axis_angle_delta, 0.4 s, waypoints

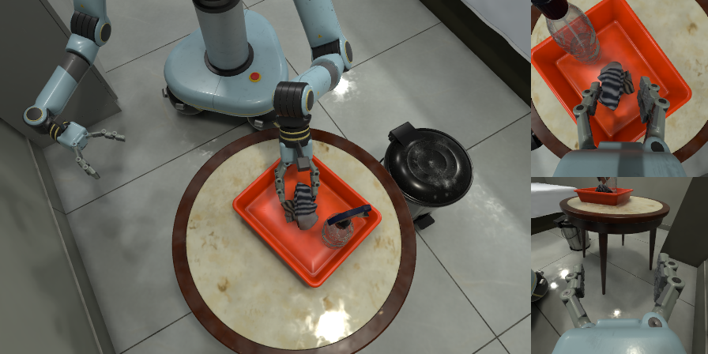R 606 -120 501, 19 96 -19, 98 -17 8, 104. L 615 413 597, 53 20 -82, 36 -93 0, 63. Camera 905 452 1397, -36 -14 -92, -26 96 -5

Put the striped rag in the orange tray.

right position: 0.0 0.0 0.0
left position: -3.7 -1.5 7.5; rotation: 0.30 -0.93 -0.22 2.4
